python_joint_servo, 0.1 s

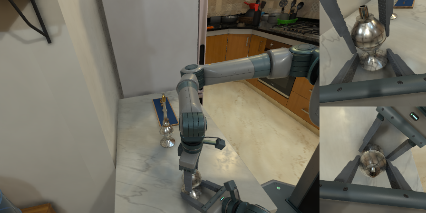R joints 82 30 -86 97 83 -91 111, 621 -132 76, 0 0 -100, 69 72 0, 71. L joints 35 17 -49 98 -120 48 -24, 620 -128 17, 29 -84 -46, -95 -32 0, 78. Torso joints 654. Base. Camera 823 232 667, -24 -81 -54, -94 34 -9
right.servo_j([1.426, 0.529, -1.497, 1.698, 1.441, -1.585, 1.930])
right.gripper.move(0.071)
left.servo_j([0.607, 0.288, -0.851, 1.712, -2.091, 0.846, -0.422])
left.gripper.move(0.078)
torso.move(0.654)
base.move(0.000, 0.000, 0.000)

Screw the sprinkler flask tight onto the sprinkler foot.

right.servo_j([1.408, 0.527, -1.470, 1.697, 1.429, -1.606, 2.528])
right.gripper.move(0.061)
left.servo_j([0.607, 0.288, -0.851, 1.714, -2.095, 0.847, -0.421])
left.gripper.move(0.068)
